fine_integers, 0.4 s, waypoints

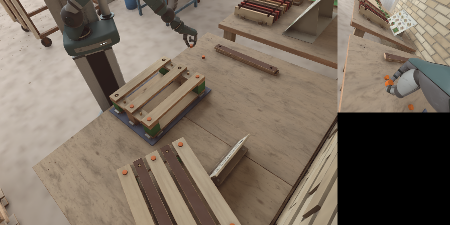R 248 593 951, 0 1 -100, 33 95 1, 5, tips 16 34 124, 15 62 125, 7 45 63. Base. Camera 1323 185 1738, -62 11 -77, 32 94 -12
24786,59265,95099,5182,30970,139,503,1566,3357,12416,1528,6239,12512,694,4481,6318,0,0,0

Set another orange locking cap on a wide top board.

29777,46127,99903,7899,30403,-16,0,1720,4829,11934,1761,4747,12023,693,4483,6309,-8,0,2
